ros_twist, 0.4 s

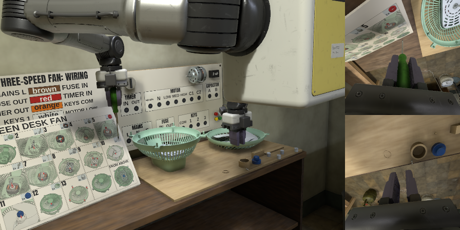R 325 -190 121, 0 0 -100, -14 -99 0, 16. L 543 163 294, 0 0 -100, -56 -83 0, 19. Base. Camera -314 591 431, 77 -60 -20, -62 -78 -6

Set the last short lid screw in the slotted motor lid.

right_twist: {linear: {x: -0.093, y: -0.039, z: -0.119}, angular: {x: -0.02, y: 0.00, z: 0.06}}
right_gripper: {position: 0.016}
left_twist: {linear: {x: 0.000, y: 0.000, z: 0.000}, angular: {x: 0.00, y: 0.00, z: 0.00}}
left_gripper: {position: 0.012}
cmd_vel: {linear: {x: 0.000, y: 0.000}, angular: {z: 0.000}}
